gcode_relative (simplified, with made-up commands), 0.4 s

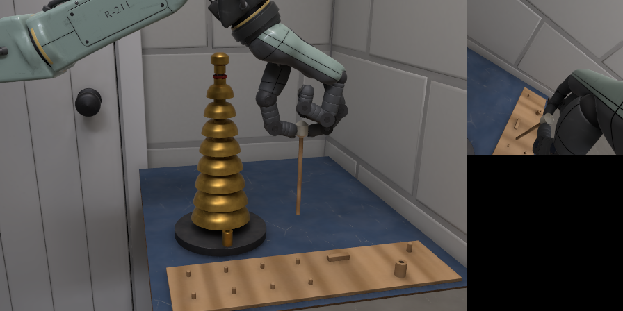R 684 -134 200, 1 -1 -100, 98 -18 1, 4, tips 22 38 128, 24 70 130, 8 54 76, -14 52 67. Base. Camera 411 -748 400, 26 91 -32, 96 -27 0

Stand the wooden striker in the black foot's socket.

G91 G1 X-65.3 Y39.9 Z-8.9 A-0.1 B0.1 C7.6 S0.0
